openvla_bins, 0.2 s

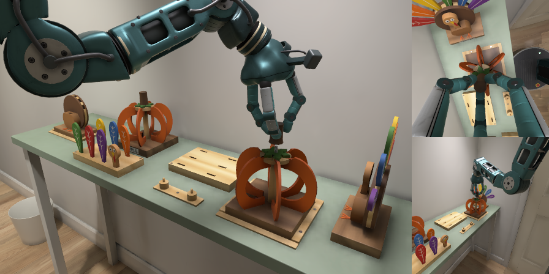R 134 -17 561, 23 92 30, -96 27 -9, 19, tips 0 -16 151, 16 9 152, -16 9 152. Base. Camera 381, -1 -93 -37

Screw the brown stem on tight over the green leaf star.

129 129 128 126 126 127 7 128 128 128 128 128 128 128 128 128 128 128 128
